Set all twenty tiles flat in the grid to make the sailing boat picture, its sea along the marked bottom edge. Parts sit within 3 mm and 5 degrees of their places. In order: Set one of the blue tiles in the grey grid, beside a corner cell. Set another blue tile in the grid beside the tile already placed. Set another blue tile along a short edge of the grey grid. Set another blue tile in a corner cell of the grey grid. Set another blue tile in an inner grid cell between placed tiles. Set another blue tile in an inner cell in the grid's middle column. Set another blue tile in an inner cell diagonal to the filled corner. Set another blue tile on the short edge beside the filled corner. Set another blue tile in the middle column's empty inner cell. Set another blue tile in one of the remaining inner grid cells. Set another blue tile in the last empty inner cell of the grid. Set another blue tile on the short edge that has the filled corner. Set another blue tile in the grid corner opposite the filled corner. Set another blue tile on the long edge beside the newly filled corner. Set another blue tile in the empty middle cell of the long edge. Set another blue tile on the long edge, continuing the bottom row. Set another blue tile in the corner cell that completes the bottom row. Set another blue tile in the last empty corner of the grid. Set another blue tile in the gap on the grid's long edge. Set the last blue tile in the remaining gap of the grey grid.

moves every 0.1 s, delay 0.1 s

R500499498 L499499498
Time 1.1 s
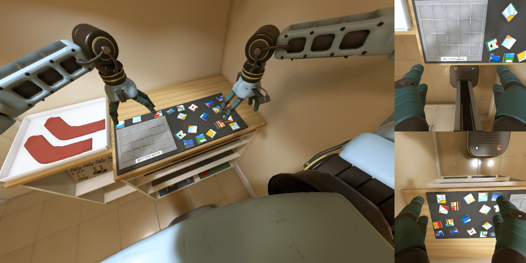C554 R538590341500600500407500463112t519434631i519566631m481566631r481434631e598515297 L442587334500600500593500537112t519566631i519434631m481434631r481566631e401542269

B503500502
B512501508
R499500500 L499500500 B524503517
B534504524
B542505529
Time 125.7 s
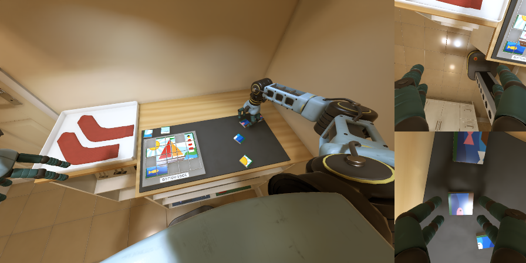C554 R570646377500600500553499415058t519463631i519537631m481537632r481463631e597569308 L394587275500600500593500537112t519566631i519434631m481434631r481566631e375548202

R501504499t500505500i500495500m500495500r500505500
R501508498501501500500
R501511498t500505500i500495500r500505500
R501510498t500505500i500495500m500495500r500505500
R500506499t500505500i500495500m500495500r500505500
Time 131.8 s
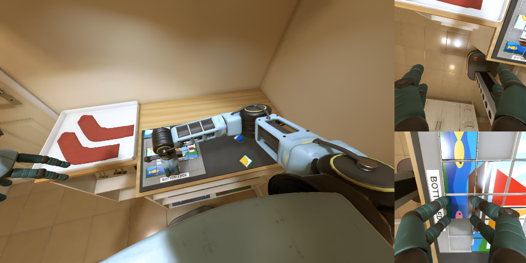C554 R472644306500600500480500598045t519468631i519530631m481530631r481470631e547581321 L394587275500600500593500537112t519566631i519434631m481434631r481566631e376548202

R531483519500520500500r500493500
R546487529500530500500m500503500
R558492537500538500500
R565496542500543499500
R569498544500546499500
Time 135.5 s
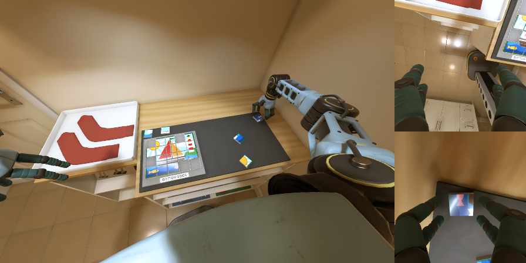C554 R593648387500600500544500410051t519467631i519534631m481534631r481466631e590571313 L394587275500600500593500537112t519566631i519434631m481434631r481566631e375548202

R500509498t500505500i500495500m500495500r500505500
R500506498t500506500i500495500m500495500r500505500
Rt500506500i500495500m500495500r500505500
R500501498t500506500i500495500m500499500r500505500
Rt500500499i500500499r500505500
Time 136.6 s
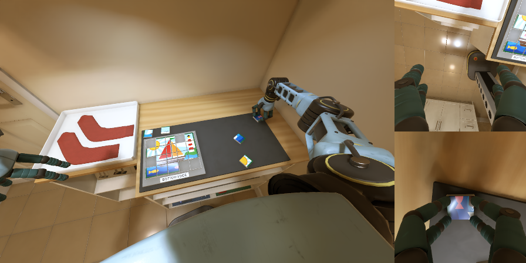C554 R593650387500600500544500410029t519478630i519523630m481523630r481478630e589572314 L394587275500600500593500537112t519566631i519434631m481434631r481566631e375548202

R500495499t500506499i500492498m500492498r500508498
R499487498t500507499i500490498m500490498r500510498
R493478494500495500500r500510497
R484472487500488500500t500507498
R469474476500476500500
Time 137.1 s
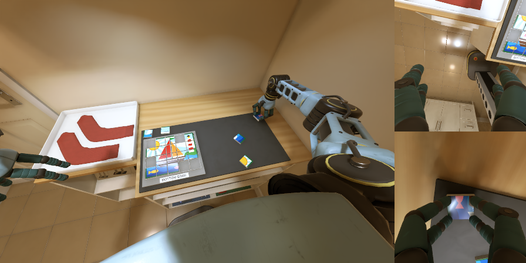C554 R591644385500600500548500412029t519478630i519523631m481523630r481478630e594569311 L394587274500600500593500537112t519566631i519434631m481434631r481566631e375548202

R455480466500466500500
R444488459500458500500e522485483
R439494455499454501500
R437498453499452501500
R436500453499451501500
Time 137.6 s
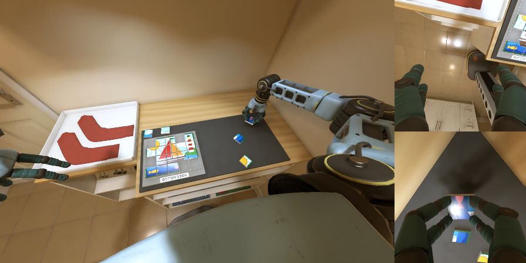C554 R569639370501600501588500453029t519479630i519523631m481523631r481479630e603563304 L394587275500600500593500537112t519566631i519434631m481434631r481566631e375548202

R435500453499451501500
R435500453499451501500
R436499453499451501500
R436499453499451500500
R436499454499451500500
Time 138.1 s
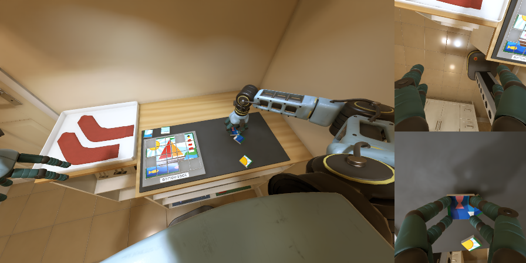C554 R542639350500600500597500523029t519479630i519523631m481523631r481479630e601566305 L394587275500600500593500537112t519566631i519434631m481434631r481566631e375548202

R436500454499451500500
R436500454499451501500e470515521
R436499454499452501500
R437499454499452501500
R437499454500452501500
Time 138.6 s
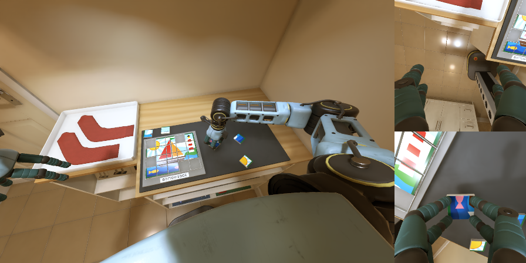C554 R515639331501600500558500582029t519479630i519523631m481523631r481479630e588573314 L394587275500600500593500537112t519566631i519434631m481434631r481566631e375548202

R437499454500452501500
R439500455500453501500
R446503460500458500500
R454506466500464500500
R466509474499473501500
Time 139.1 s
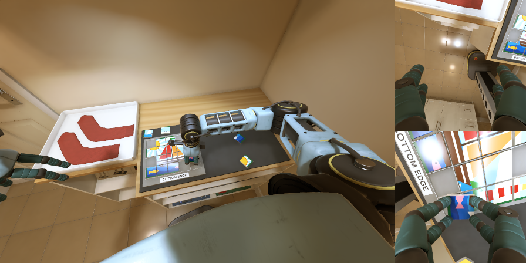C554 R490640313501600500495500600029t519479630i519523631m481523631r481479630e565579321 L394587275500600500593500537112t519566631i519434631m481434631r481566631e376548202

R477509482499482501500
R488507490500490501500
R496503496500496501500
hold
hold
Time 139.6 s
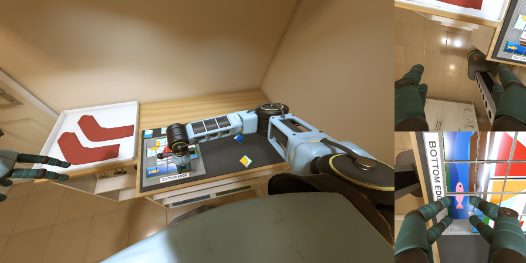C554 R484643308500600500479500598029t519479630i519523631m481523631r481479630e559581321 L394587275500600500593500537112t519566631i519434631m481434631r481566631e376548202

hold
R501500499
R502500499
R503500499
R503500499
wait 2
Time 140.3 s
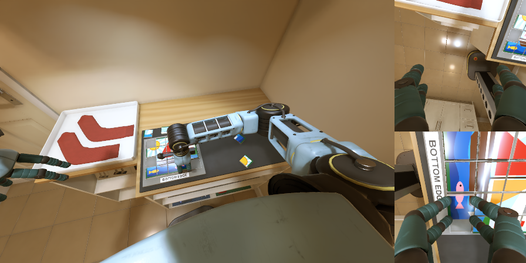C554 R484643308500600500479500598029t519479630i519523631m481523631r481479630e559581321 L394587275500600500593500537112t519566631i519434631m481434631r481566631e376548202

R501503499
R501506500
R502508500
R502507500
R502506499
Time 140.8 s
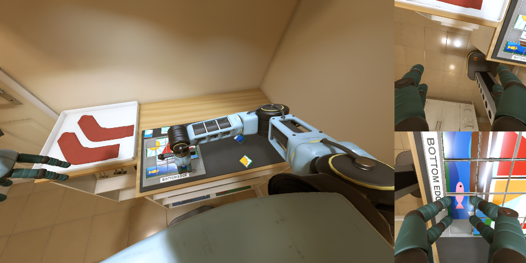C554 R484646308500600500479500598029t519479630i519523631m481523631r481479630e559582320 L394587275500600500593500537112t519566631i519434631m481434631r481566631e376548202

R501505499501500500500
hold
hold
hold
R501499500t500506498i500490497m500490497r500509497
R501497500t500501500i500495499m500495499r500503499
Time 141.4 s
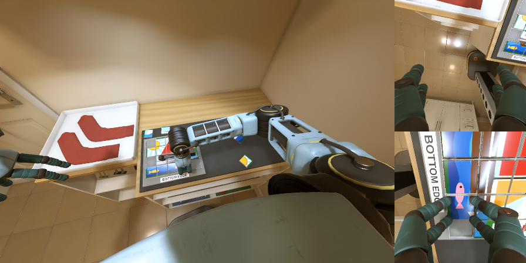C554 R484647308500600501479500598029t519478630i519523631m481523631r481478630e559582320 L394587275500600500593500537112t519566631i519434631m481434631r481566631e376548202

R502491500t500492501i500506500m500506500r500493501
R505485501500501500500t500485501i500513501m500513501r500485501
R515482507500505500500i500514501m500514501r500485501
R528483515500511500500
R544487523500517500500t500497500
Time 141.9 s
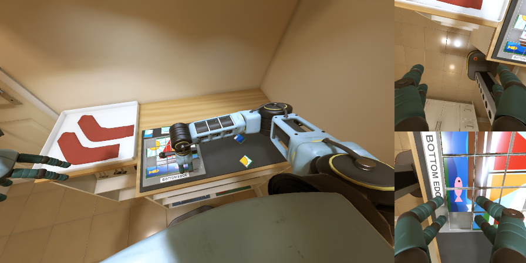C554 R488641311500600500484500599055t519464631i519535632m481535631r481465631e564579321 L394587275500600500593500537112t519566631i519434631m481434631r481566631e376548202

R556492529500521500500
R564496534500524500500
R567498536500526500500
R569499536500527500500
R569500537500527499500
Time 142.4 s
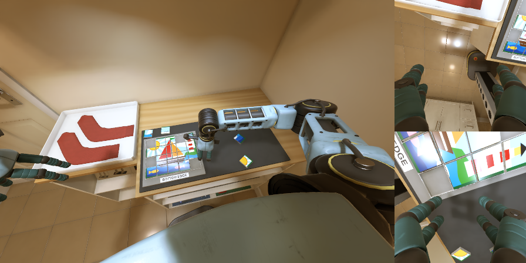C554 R513639325499600500519500598057t519463631i519537631m481537631r481463631e589572314 L394587275500600500593500537112t519566631i519434631m481434631r481566631e376548202

R569500537500527499500
R569500537500527499500
R569501537500527499500
R567502536501526499500
R560507531501523500500
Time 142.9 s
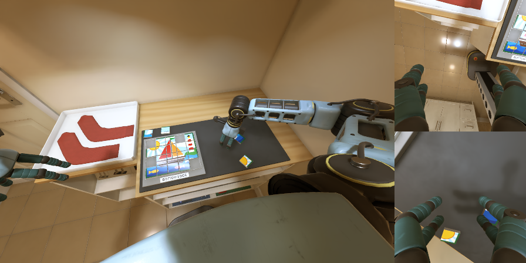C554 R542640341500600500556500583057t519463631i519537631m481537631r481463631e605562303 L394587275500600500593500537112t519566631i519434631m481434631r481566631e375548202

R550512526501520500500
R536516518500514500500
R522517511500509499500
R511512505
hold
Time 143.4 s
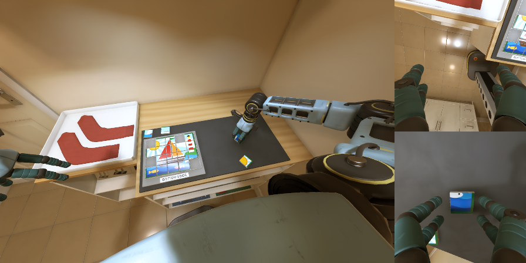C554 R557646349500600499571500570057t519463631i519537631m481537631r481463631e607561300 L394587275500600500593500537112t519566631i519434631m481434631r481566631e375548202

R501502499
hold
hold
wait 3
R499499499
hold
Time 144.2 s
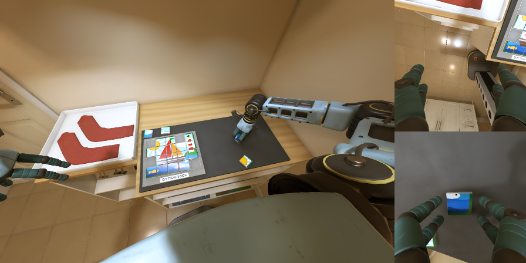C554 R557646349500600500572500570057t519463631i519537631m481537631r481463631e607561300 L394587275500600500593500537112t519566631i519434631m481434631r481566631e375548202

hold
hold
R500503499t500505500i500495500m500495500r500505500
R500507499501501501500
R500510499t500505500r500505500
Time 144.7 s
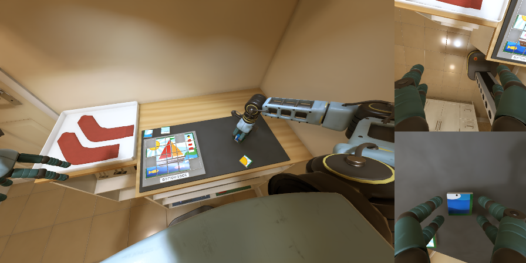C554 R557647349500600500572500570051t519467631i519534632m481534632r481466631e607561300 L394587275500600500593500537112t519566631i519434631m481434631r481566631e375548202

R500509500t500505500i500495500m500495500r500505500
R500506500t500505500i500495500m500495500r500505500
R500503499t500505500i500494500m500494500r500505500
R500501499t500506500i500494500m500494500r500505500
Rt500501500i500494500m500494500r500505500
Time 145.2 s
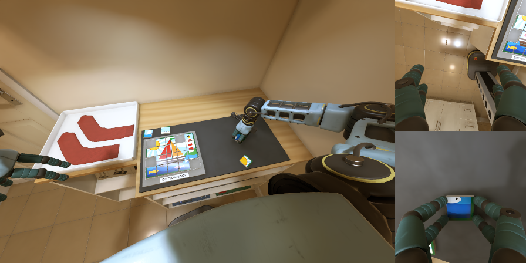C554 R557650349500600501572500569039t519473631i519528632m481528632r481472631e607562300 L394587275500600500593500537112t519566631i519434631m481434631r481566631e375548202

Rt500502499i500496499m500496499r500503499
Rt500507498i500490497m500490497r500509498
Rt500509498i500488497m500488497r500511497
Ri500489497m500488497r500511497
Rt500507498i500489497m500489497r500511497
R500500499t500508498i500488497m500488497
R500494499
R499486498500501500500
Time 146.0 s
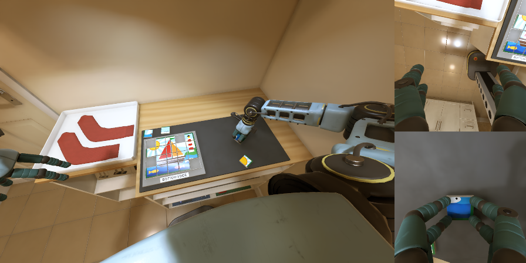C554 R557650349500600501572500569029t519478630i519523631m481523630r481478630e607562300 L394587275500600500593500537112t519566631i519434631m481434631r481566631e375548202

R492477494500503500500
R481473487500505500500
R464476477500509500500
R450482469500513500500
R439489463500515500500
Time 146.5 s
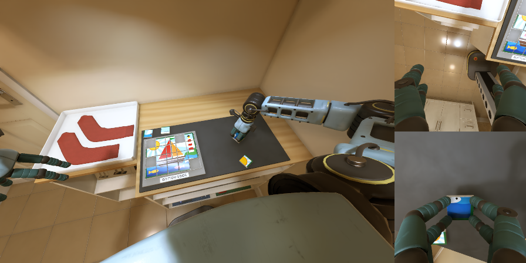C554 R549641344500600501577500564029t519478630i519523631m481523631r481478630e606561301 L394587275500600500593500537112t519566631i519434631m481434631r481566631e375548202

R435495459500517500500e474519524
R433498457499517500500e467521528
R433499457499518500500e461526528
R433500457500518501500e454529527
R434501457500518501500
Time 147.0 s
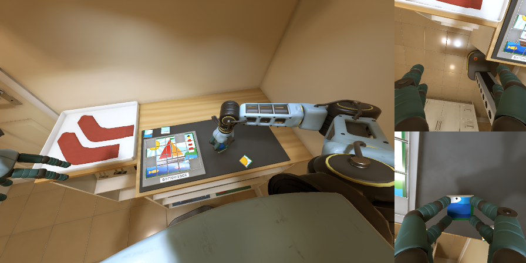C554 R521639327501600500590499543029t519478630i519523631m481523631r481478630e592571312 L394587275500600500593500537112t519566631i519434631m481434631r481566631e375548202

R440503461500516501500
R448505467500514501500
R462508475500510501500
R475510483500507500500
R487507490
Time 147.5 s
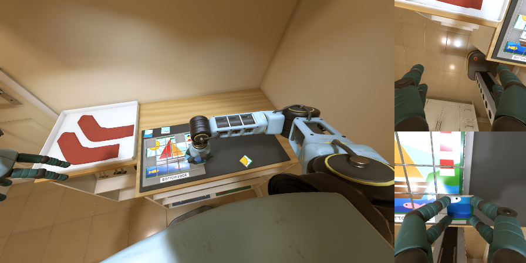C554 R499641313501600501597499523029t519478630i519523631m481523631r481478630e574581317 L394587275500600500593500537112t519566631i519434631m481434631r481566631e376548202

hold
hold
R501500500500500501500
R501500500
hold
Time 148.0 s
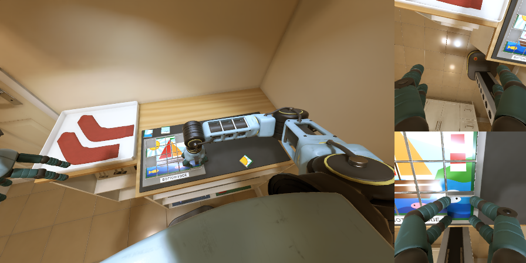C554 R496643311501600501598499521029t519478630i519523631m481523631r481478630e572582317 L394587275500600500593500537112t519566631i519434631m481434631r481566631e376548202

hold
hold
hold
R502500499
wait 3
R501503500
R501506501499501500500
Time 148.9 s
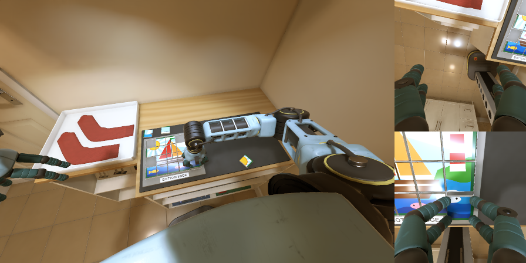C554 R496643311500600501598500521029t519478630i519523631m481523631r481478630e573582317 L394587275500600500593500537112t519566631i519434631m481434631r481566631e376548202

R501508501
R501507500
R501506499
R501505499
hold
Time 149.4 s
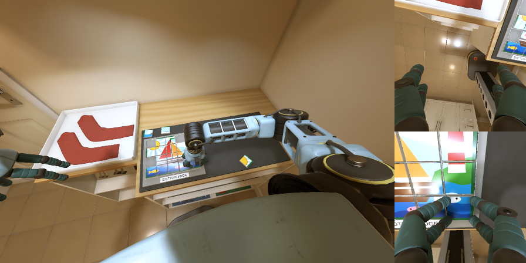C554 R496646312500600500598500520029t519478630i519523631m481522631r481478630e572583316 L394587275500600500593500537112t519566631i519434631m481434631r481566631e376548202

hold
hold
R501499500t500506499i500490497m500491497r500509498
R501497500t500498500i500500499m500500499r500499500
R502490500t500489500i500511500m500511500r500489500
R505483500t500486501i500515501m500515501r500486501
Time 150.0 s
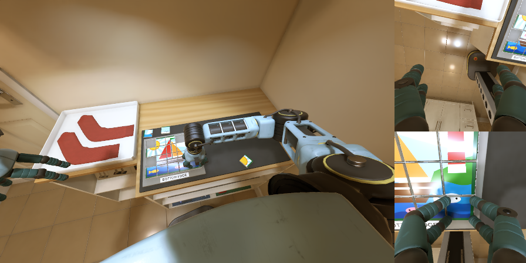C554 R497646312500600500598500520030t519477631i519522630m481522630r481477630e573583317 L394587275500600500593500537112t519566631i519434631m481434631r481566631e376548202

R517478501500504500500i500513501r500487501
R532476503500508500500t500494500
R552481505500512500500m500503500r500497500
R567487507500515500500
R577494508500518500500
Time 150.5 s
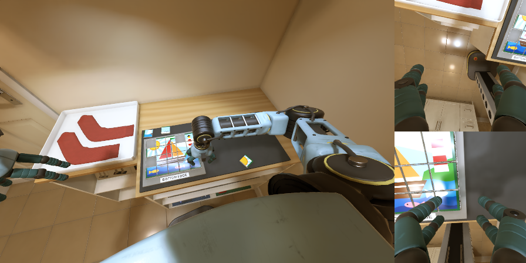C554 R508638313500600500599500511057t519463631i519536631m481537631r481463631e588576313 L394587275500600500593500537112t519566631i519434631m481434631r481566631e376548202

R581497508500519499500
R583499508500519499500
R581499508500519499500
R575499508500518499500
R566499507500516499500
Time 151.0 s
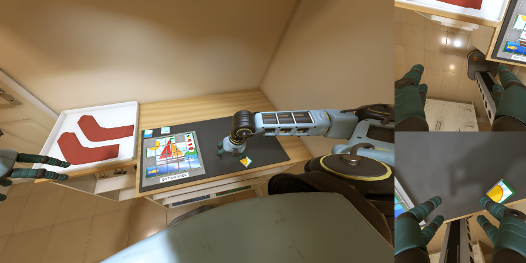C554 R545637318500600500598500481058t519463631i519537631m481537631r481463631e612555293 L394587275500600500593500537112t519566631i519434631m481434631r481566631e375548202

R551500505500512499500
R537500504500508500500
R521500502
hold
R503499500500501499500
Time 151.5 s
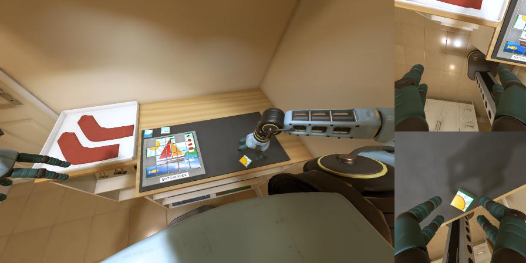C554 R559637320499600500595501470058t519463631i519537631m481537631r481463631e617545283 L394587275500600500593500537112t519566631i519434631m481434631r481566631e375548203

hold
hold
R500500499
B501503500
B502514500
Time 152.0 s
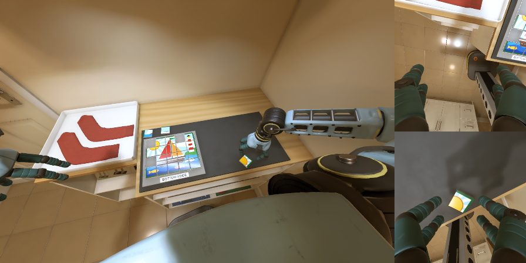C554 R560637320500600500595500469058t519463631i519537631m481537631r481463631e616546283 L394587275500600500593500537112t519566631i519434631m481434631r481566631e375548202

B505528500
B507541501
B509550501
B510556501
B510557500
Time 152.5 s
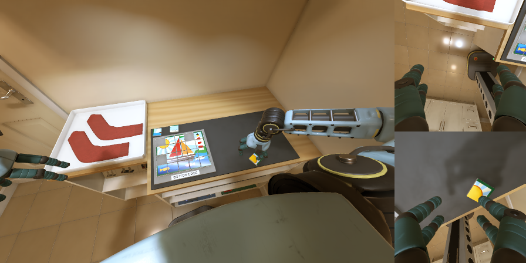C554 R559636320500600500595500469058t519463631i519537631m481537631r481463631e613546283 L393587275500600500593500537112t519566631i519434631m481434631r481566631e372548201

B509554500
B508546500
B506535501
B504521501
hold
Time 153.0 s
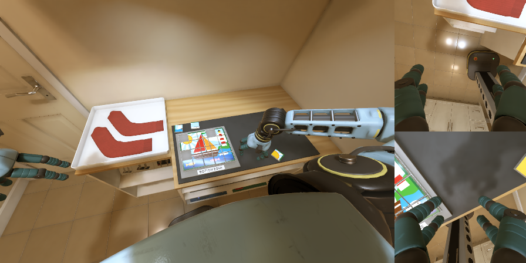C554 R561636320501600500595499469058t519463631i519537631m481537631r481463631e618545284 L394587275501600500593500537112t519566631i519434631m481434631r481566631e376548203

hold
hold
hold
hold
hold
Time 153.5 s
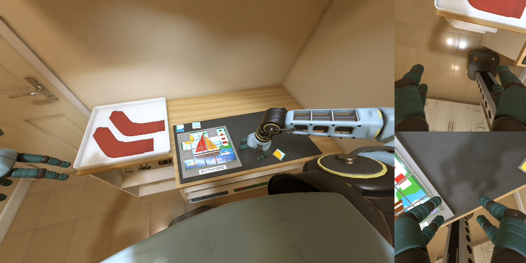C554 R559637320500600500595500469058t519463631i519537631m481537631r481463631e616546283 L393587275500600500593500537112t519566631i519434631m481434631r481566631e374548202

hold
hold
hold
R508500500500502500500
R515499501500505501500
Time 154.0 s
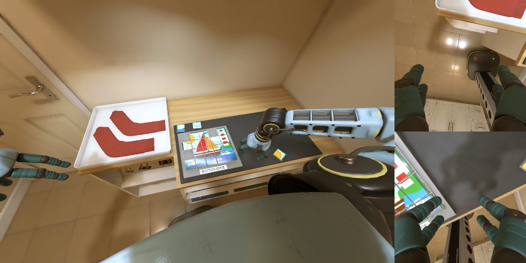C554 R560637320500600500595500469058t519463631i519537631m481537631r481463631e617545283 L394587275500600500593500537112t519566631i519434631m481434631r481566631e375548202

R527499502500509501500
R538499504500513500500
R551500505500518500500
R562500507500521500500
R569502508500524500500
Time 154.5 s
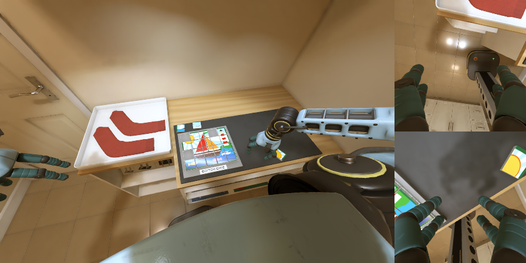C554 R575637322500600500588500453058t519463631i519537631m481537631r481463631e618537275 L394587275500600500593500537112t519566631i519434631m481434631r481566631e375548202

R571506508500524499500
R563513507501522499500e501497491
R551520505501518499500
R534522503501512499500
R520521501500507499500
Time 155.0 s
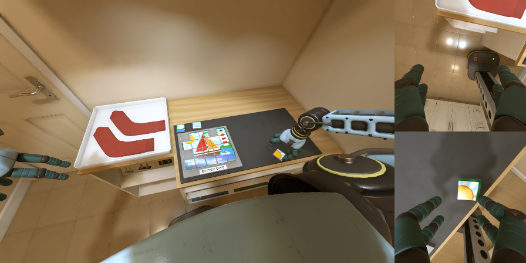C554 R601642325499600500569500428058t519463631i519537631m481537631r481463631e618535272 L394587275500600500593500537112t519566631i519434631m481434631r481566631e375548203

R509514500
hold
hold
hold
hold
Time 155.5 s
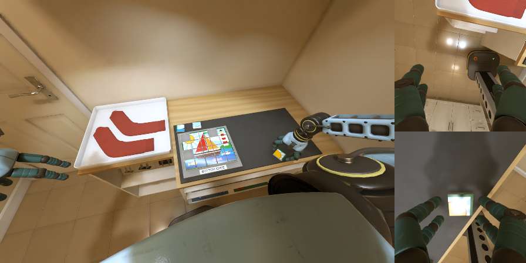C554 R604646326500600500566500425058t519463631i519537631m481537631r481463631e618537273 L394587275500600500593500537112t519566631i519434631m481434631r481566631e375548202

hold
hold
hold
R499499498
hold
R499499499
R499500499
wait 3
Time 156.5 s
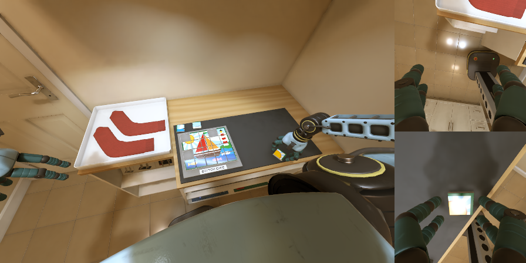C554 R604646325500600500566500425058t519463631i519537631m481537631r481463631e618537273 L394587275500600500593500537112t519566631i519434631m481434631r481566631e375548202

R501504499t500505500i500495500m500495500r500505500
R501508499
R501510499t500505500i500495500m500495500r500505500
R501509499t500505500i500495500m500495500r500505500
R501506499t500505500i500494500m500495500r500505500
